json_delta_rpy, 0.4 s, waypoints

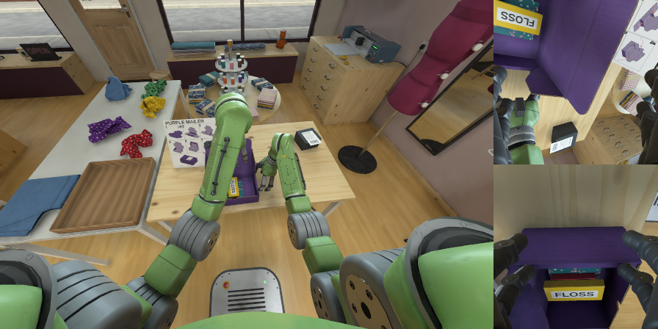R 534 -105 87, -2 27 -96, -100 -7 0, 89, tips 18 -53 147, 18 52 147, -18 53 147, -18 -52 147. L 545 16 331, 48 5 -87, 81 35 47, 126, tips 18 74 147, 18 -74 147, -18 -74 147, -18 74 147. Base. Camera 108 -6 779, 61 -4 -79, -7 -100 0

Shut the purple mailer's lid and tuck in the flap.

{"right": {"position": {"x": -1.1, "y": 2.0, "z": -15.5}, "rotation": {"roll": 0.0, "pitch": -0.2, "yaw": -0.3}, "thumb": {"thumb_x": 0.0, "thumb_y": 0.3, "thumb_z": -0.1}, "index": {"index_x": 0.0, "index_y": 0.3, "index_z": 0.0}, "middle": {"middle_x": 0.0, "middle_y": 0.3, "middle_z": 0.0}, "ring": {"ring_x": 0.0, "ring_y": -0.4, "ring_z": 0.0}}, "left": {"position": {"x": 76.9, "y": -12.1, "z": 33.2}, "rotation": {"roll": 8.2, "pitch": -2.1, "yaw": -14.2}, "thumb": {"thumb_x": 0.0, "thumb_y": 0.1, "thumb_z": -0.1}, "index": {"index_x": 0.0, "index_y": 0.7, "index_z": 0.3}, "middle": {"middle_x": 0.0, "middle_y": 0.1, "middle_z": 0.1}, "ring": {"ring_x": 0.0, "ring_y": -0.1, "ring_z": 0.1}}, "base": {"forward": 0.0, "left": 0.1, "turn_left": 0.0}}
